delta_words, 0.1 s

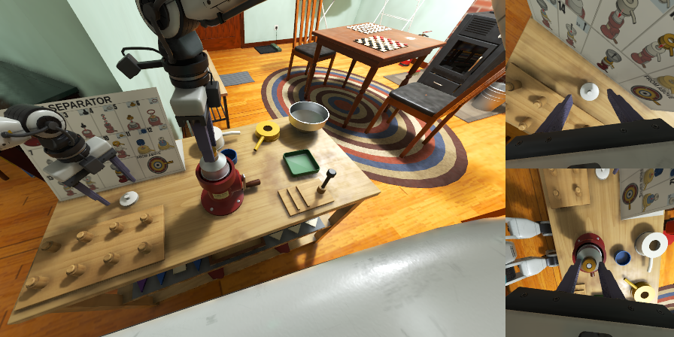R -106 298 297, 0 100 0, -7 0 100, 42. L -431 464 283, 0 100 0, 44 0 90, 85. Base. Head -15 52. Camera 520, 0 78 62, 100 0 0

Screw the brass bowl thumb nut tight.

R right 0 ccw 13 L right 0 B500500500
